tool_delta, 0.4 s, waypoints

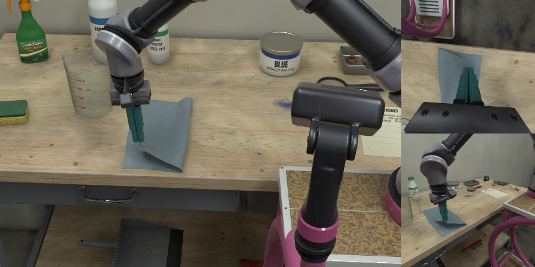R -134 834 1074, 8 100 0, -100 8 5, 1. Camera 1809, 0 61 79, 100 -1 0

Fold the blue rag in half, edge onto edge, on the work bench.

R500493482500500500499
